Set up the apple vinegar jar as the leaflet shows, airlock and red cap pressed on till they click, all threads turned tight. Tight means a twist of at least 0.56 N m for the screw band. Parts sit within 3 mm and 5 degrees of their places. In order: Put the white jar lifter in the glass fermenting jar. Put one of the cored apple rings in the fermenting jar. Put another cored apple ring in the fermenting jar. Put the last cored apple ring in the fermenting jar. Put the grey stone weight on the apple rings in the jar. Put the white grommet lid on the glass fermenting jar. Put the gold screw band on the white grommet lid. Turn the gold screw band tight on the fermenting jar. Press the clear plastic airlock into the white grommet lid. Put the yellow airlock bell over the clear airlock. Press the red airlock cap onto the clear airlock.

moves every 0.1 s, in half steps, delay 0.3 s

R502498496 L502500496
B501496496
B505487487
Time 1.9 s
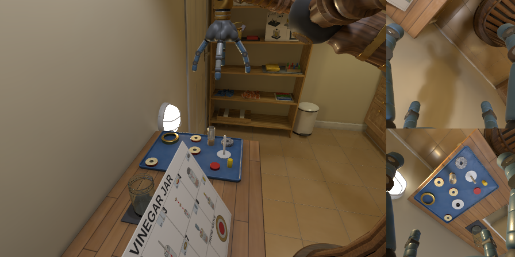C530 R529558474500600500481500402196t500390679i609500679m500609679r391500679e622506517 L567559267500600500519500598196t500610679i610500679m500390679r390500679e565506368

B510475476
B515463465
B518453456
B519447450
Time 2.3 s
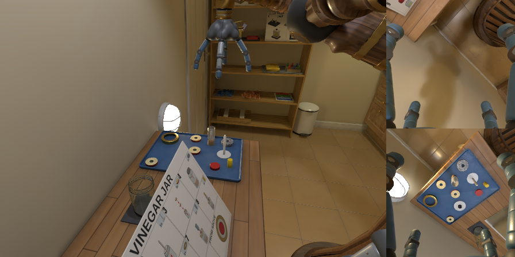C530 R531557480500600501478501402196t500390679i609500679m500609679r391500679e624506520 L564559272500600501522499598196t500610679i610500679m500390679r390500679e565506373

B519445448
B519447449
B517452454
B514461461
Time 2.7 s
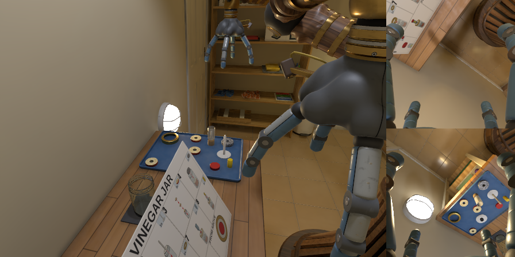C530 R545559524500600500465500406196t500390679i609500679m500609679r391500679e642506547 L549559314500600500535500594196t500610679i610500679m500390679r390500679e565506408

B511471471
B507483482
hold
R499496491 L499502491
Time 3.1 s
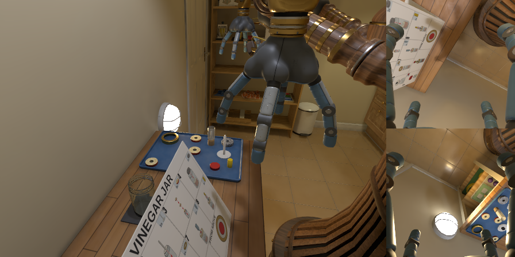C530 R566558561500600499453499412196t500390679i609500679m500609679r391500679e665506573 L542558352500600499547501588196t500610679i610500679m500390679r390500679e569506446

hold
hold
hold
hold
